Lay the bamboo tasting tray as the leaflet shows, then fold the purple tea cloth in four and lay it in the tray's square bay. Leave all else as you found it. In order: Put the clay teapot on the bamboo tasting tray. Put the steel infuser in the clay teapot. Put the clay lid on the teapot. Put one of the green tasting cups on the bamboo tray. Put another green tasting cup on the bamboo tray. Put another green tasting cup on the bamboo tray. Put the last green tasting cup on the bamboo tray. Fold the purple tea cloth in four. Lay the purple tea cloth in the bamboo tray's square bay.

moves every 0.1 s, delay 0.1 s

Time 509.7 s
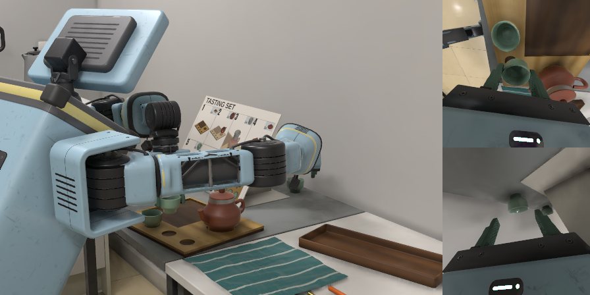C514 R556628687505562579400500506075e524587573 L469625608507599484591500543052e423582682

L500514490
L500508497
L500503500
hold
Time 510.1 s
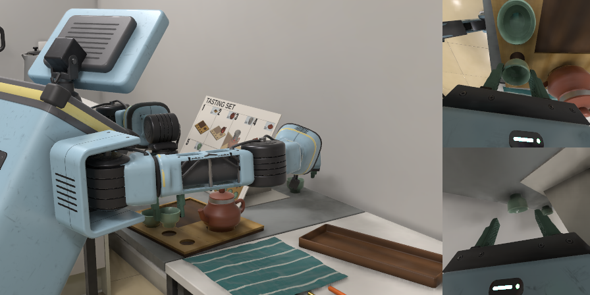C514 R556628687504562579400500506075e524587573 L469630603508598484590500544052e426585679

hold
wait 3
L500505500
L499511500e500501500
L499513500
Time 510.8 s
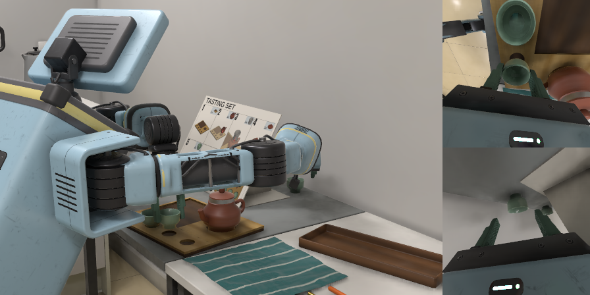C514 R556628687505562579400500506075e524587573 L469632603508598484590500544052e426586679

L499511501
L500509500
L500507500500499500517
L500504500
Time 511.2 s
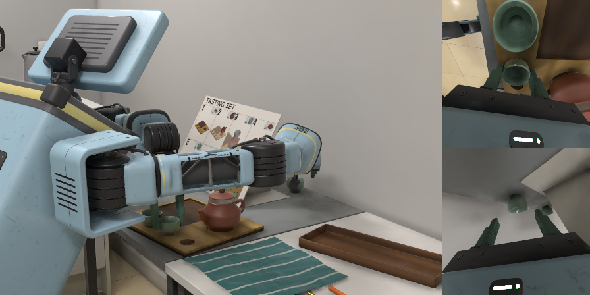C514 R556628687504562579400500506075e524587573 L469636603508598484590500544052e426587679

hold
hold
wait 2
R499505506 L500492500
R498510513 L500483500
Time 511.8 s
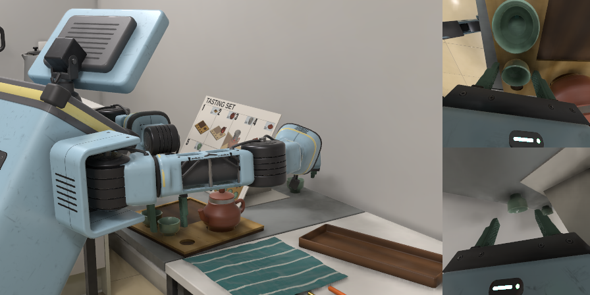C514 R556628687505562579400500506075e524587573 L469637603508598484589500545069e425588679

R498516518 L500474502
R499517520 L499469506
R500517517 L499473517500498499500
R500514512500501500464 L498481529499497498500
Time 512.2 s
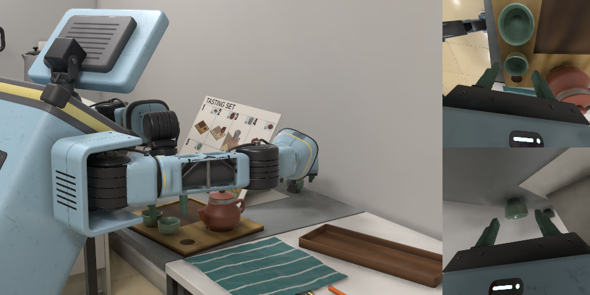C514 R556634694504562579400500506075e521592581 L468627604508598484589500545069e425583680

R500508506 L496489543499496498500
R500503502 L495493551499494498503e467500536
L494494556498493497500e462500536
R500499500 L494494557498493497500
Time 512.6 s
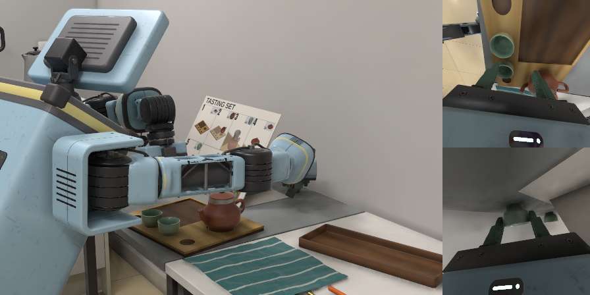C514 R556638697505562579400500506052e518594586 L467621621512598484586498551069e415581691

R500493498 L492495556499493496500
R500486494 L489496554499492496500
R500479485 L485495553498489495500
R499478477 L481496552497487495500
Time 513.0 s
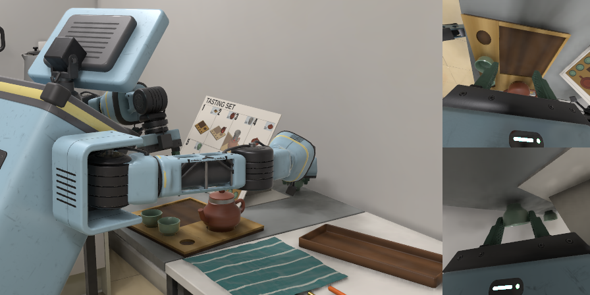C514 R556635696505562578400500507051e519592584 L464619645519597482580495560072e397583705

R498481465 L477496551497486494500e442506521
R496485456500499500500 L474497549497485493500e438505517
R496487450500498500500 L472496548496483492500
R494487450500497500500 L471496548496482492500
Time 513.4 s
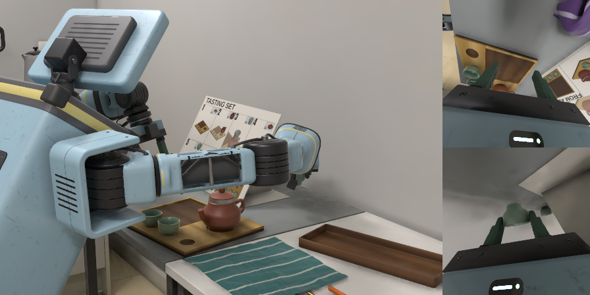C514 R555627682505562578400500507051e526585566 L454617666532593483565491575072e372586714

R492489448500496501500 L470497549496482492500
R490491447500494501500 L469497549496483492500
R487492445500491500500 L469497548496483492500e438502490
R485493444499489500500 L469497548496482492500e441498485
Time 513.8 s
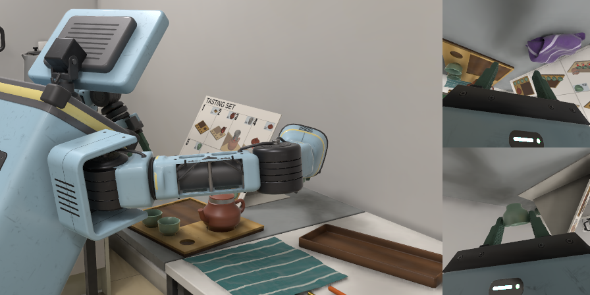C514 R552622660501561579400500501051e529582543 L442615687548587487542490590072e344590715

R484493442500488501500 L469496550496482492500
R484493443500488501500 L469496549497483492500
R485495442499487500500 L468497550496482492500
R485492444500487500500 L469497549496482492500
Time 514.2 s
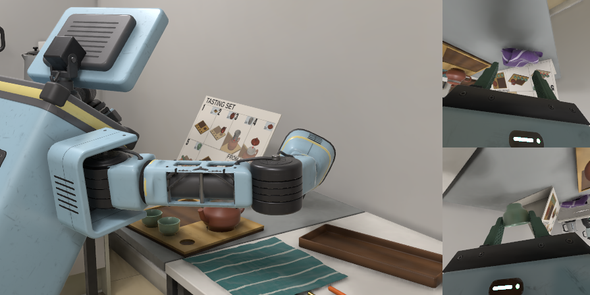C514 R545619635489561578401500486051e526584520 L429614708560580496516493598072e320589707

R485493447500489501500 L471497546497484493500
R487494453500490501500 L474497540497486494500
R490496465500492500500 L481497530498489495500
R494497478500495500500 L488499519499493496500
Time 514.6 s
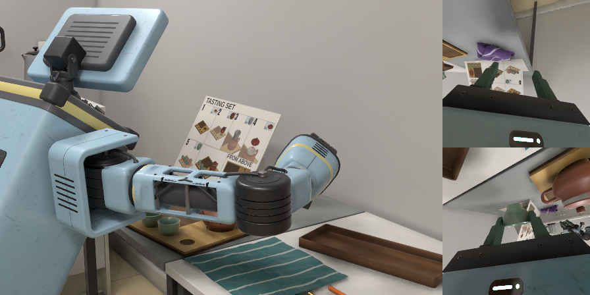C514 R539616613476561575405500470051e519586502 L417613727568573507492498600072e307587699

R497499489500497500500 L494500510499497498500
L498500503
hold
hold
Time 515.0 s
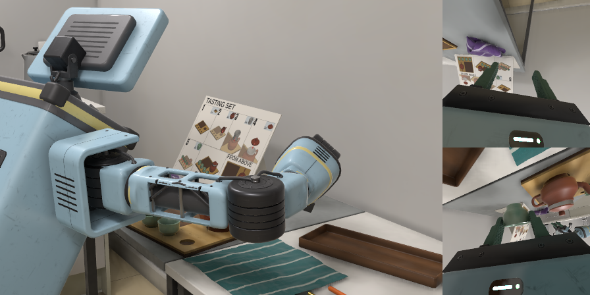C514 R537615607473561574406500465051e516586498 L413612732570571510486501599072e304586697

hold
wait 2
B500501499
B499504495
B498509489
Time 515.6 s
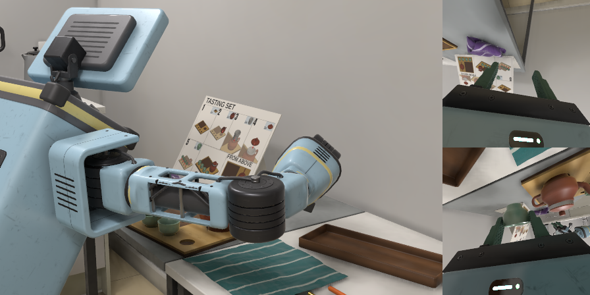C514 R537615607473561574406500465051e516586498 L414612732570571510486500599072e304587697

B497514483
B496518477
B496522472
B495526467
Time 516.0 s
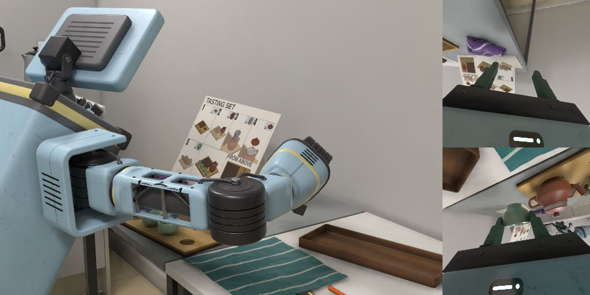C514 R533615602477561576404500471051e508586495 L417612734571571506492500600072e306587704

B495529463
B494532460
B494535457
R500500500 B494537454
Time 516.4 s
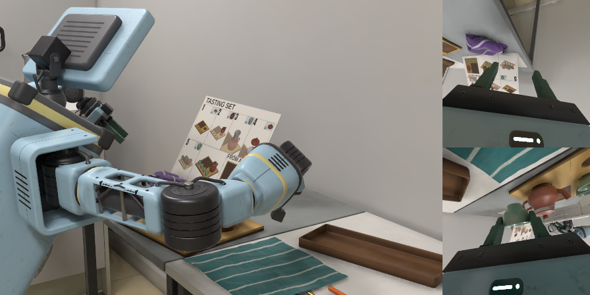C514 R525615593486561578402500482051e489586490 L425612737571571498503500600072e310587719

B494538453
B493538452
B493538451
L500500500 B493538452
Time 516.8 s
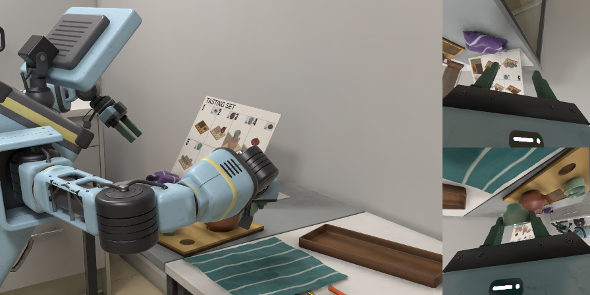C514 R513615583497561579400500496051e463586486 L434612740570571488517500599072e318587738

B494537454
B494535456
B494532459
B495530462
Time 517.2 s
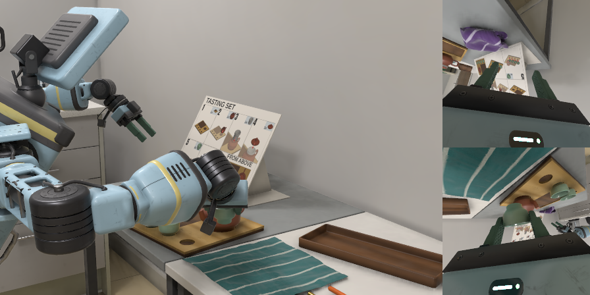C514 R501615575508561579400500510051e438586486 L444612741567571478530500595072e329587755

B495526467
B496523471
B496519476
B497515481
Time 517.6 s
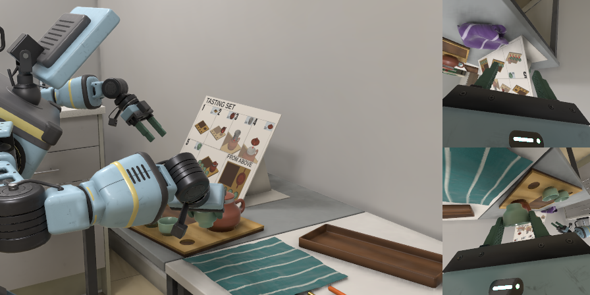C514 R491615570515561578402500519051e419586488 L451612741565571472539500592072e338587767

B498510488
B499505493
hold
hold
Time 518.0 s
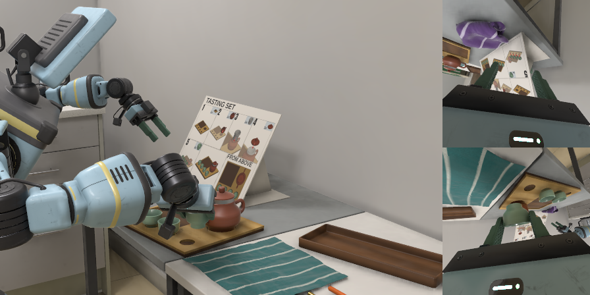C514 R488615569518561577403500522051e411586489 L453612741564571470542500591072e342587772

hold
hold
R497503507500498500500
R494508516500495500500
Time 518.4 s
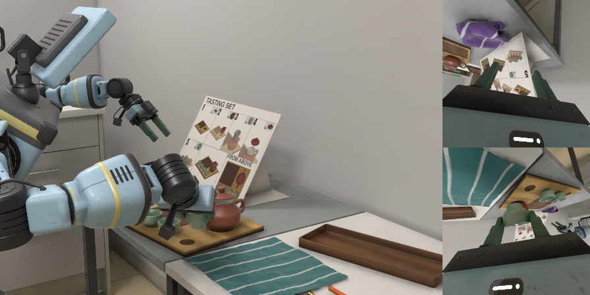C514 R488615569518561577402500522051e411586489 L453612741564571470542500591072e342587772

R491515528500492500500
R488519537500489500500
R486520539500488500500
R487519535500489500500
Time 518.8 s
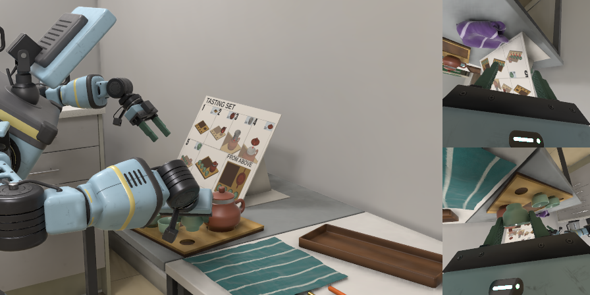C514 R484622582507561579400500509051e417587492 L453612741564571470542500591072e342587772

R491518523500493500500
R496516511500496500500
R499509503
hold
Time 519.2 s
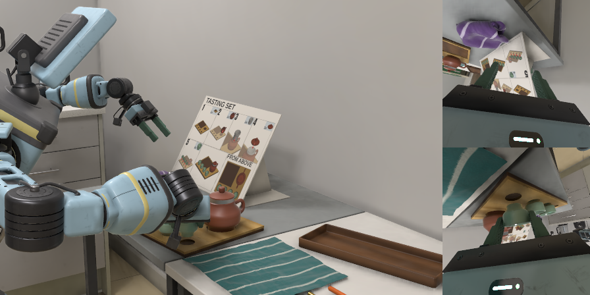C514 R481629590500561579400500499051e423589496 L453612741564571470542500591072e342587772

hold
hold
R500500500
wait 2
R500505501
R499509502
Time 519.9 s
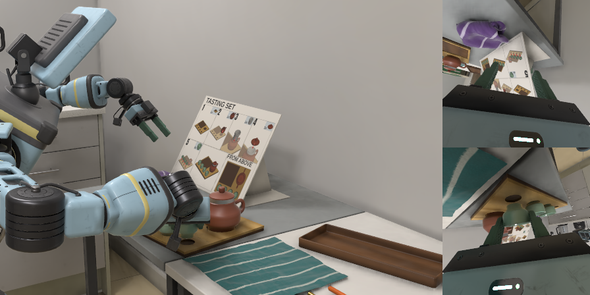C514 R480629590500561579400500499051e423590496 L453612741564571470542500591072e342587772

R499511502
R500510501
R500508500
R500506500500500500518
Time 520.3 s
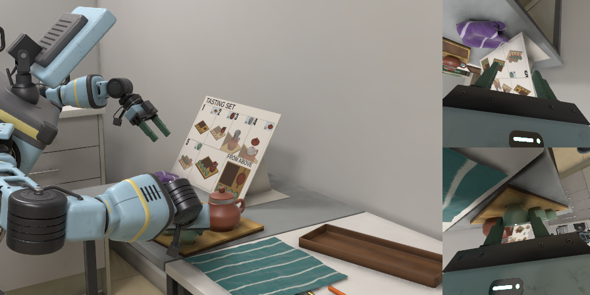C514 R480634591500561579400500499051e424591496 L453612741564571470542500591072e342587772

hold
hold
hold
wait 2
R500493496
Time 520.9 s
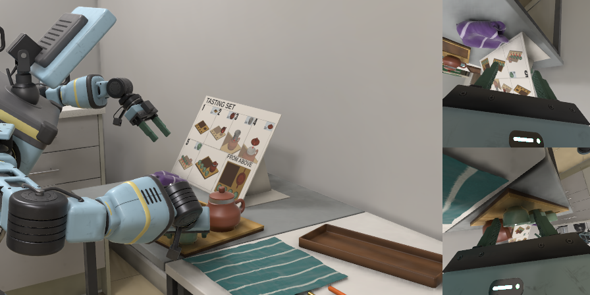C514 R480635591500561579400500499069e424591496 L453612741564571470542500591072e342587772

R500485492
R500475486
R499468480499500500500
R495465471497499500500
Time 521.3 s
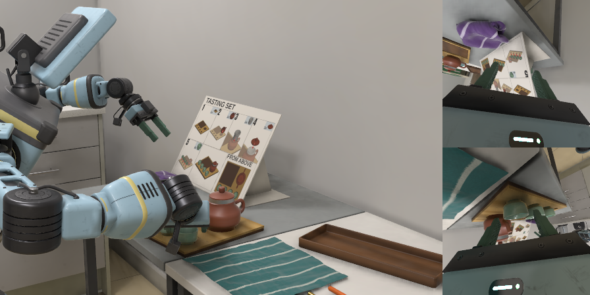C514 R480629588500561579400500499069e422590495 L453612741564571470542500591072e342587772

R490466464494497500500
R487467458492495500500
R485469455491495500500
R485472457491495500500
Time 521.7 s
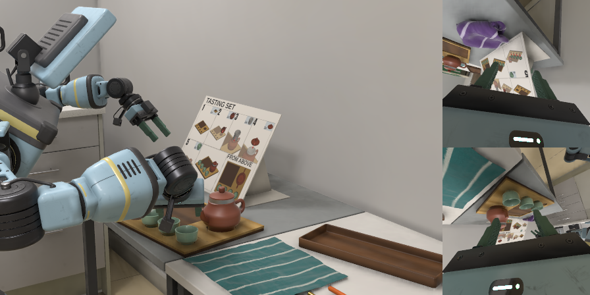C514 R477615573497567574400501495069e414586491 L453612741564571470542500591072e342587772

R486476462492495500500
R490482471494496500500
R493488481495498500500
R497495491
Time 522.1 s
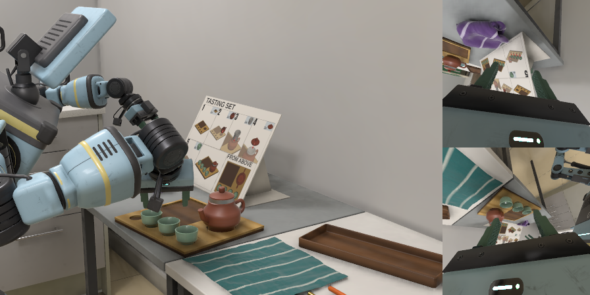C514 R471604557493575566401500489069e409584488 L453612741564571470542500591072e342587772

hold
R500500500
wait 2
B499502498
B496507494
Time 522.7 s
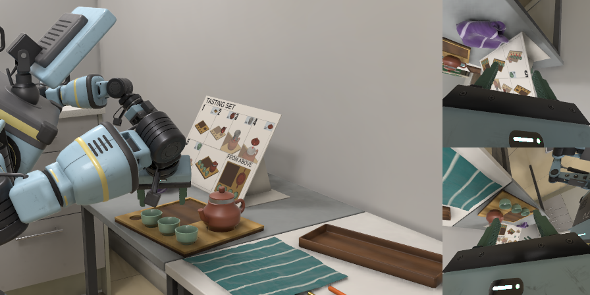C514 R470603555493577564401500489069e408584488 L453612741564571470542500591072e342587772

B493513490
B491518487
B489523483
B487527480
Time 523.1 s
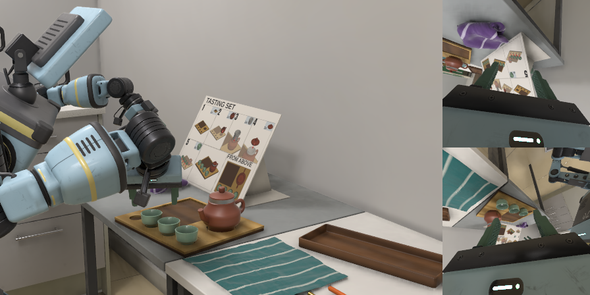C514 R465603555494577564400500491069e401584490 L453612742563571468545500590072e343587776

B485531477
B484533475
B483535473
B483537472
